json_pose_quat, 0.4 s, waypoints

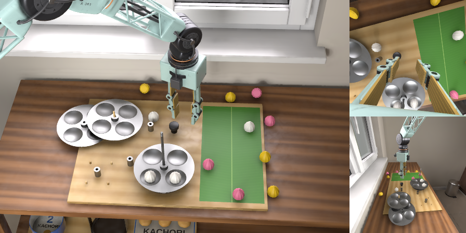R 581 -762 126, 0 -1 -100, -36 -93 1, 54. Base. Camera -662 -857 1509, 66 7 -75, 8 -100 -2
{"arm": {"position": [0.581, -0.762, 0.126], "rotation": [0.005, 0.983, -0.182, 0.001], "gripper": 0.054}, "base": [0.000, 0.000, 0.000]}

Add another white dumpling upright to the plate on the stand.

{"arm": {"position": [0.641, -0.669, 0.104], "rotation": [0.001, 0.919, -0.394, 0.001]}}
